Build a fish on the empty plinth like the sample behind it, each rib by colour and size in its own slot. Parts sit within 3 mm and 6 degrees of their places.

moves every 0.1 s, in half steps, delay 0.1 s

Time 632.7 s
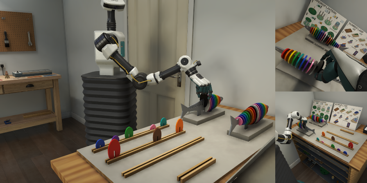C512 R594573547513599509563499422031t515515625i515577625m506545563r490543556l478541551e505557592

R499508502
R499508502
R498508504
R498508504
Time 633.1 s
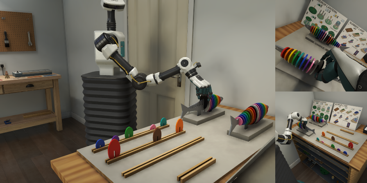C512 R595575547513599509563499422031t515515625i515577625m506545563r490543556l478541551e504558592

R498506504
R499506502
R499506502
R499508502
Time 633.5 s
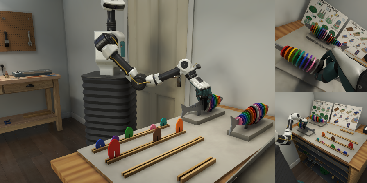C512 R594578547513599509563498422031t515515625i515577625m506545563r490543556l478541551e503558592

R498508504
R498506504
hold
Rt500512498
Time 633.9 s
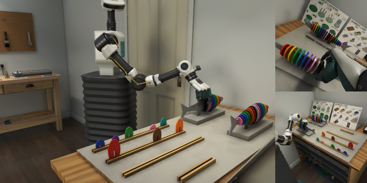C512 R594580547513599509563498422031t515515625i515577625m506545563r490543556l478541551e503559592

hold
hold
Rt500506500i501494500
R499494502t501500500i500499500
